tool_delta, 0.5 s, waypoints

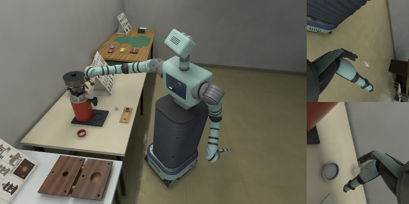R -556 780 1132, -11 93 34, -95 0 -32, 80, tips 12 -7 104, 18 85 106, 4 86 105. L 623 1050 767, 97 -7 22, 7 -82 -57, 81, tips 13 10 103, 18 -89 104, 3 -90 105. Base. Camera 1633, 3 62 79, 100 -5 0

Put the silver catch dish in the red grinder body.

R529499588501493500501i500501500 L500500500500500500500 B500500500
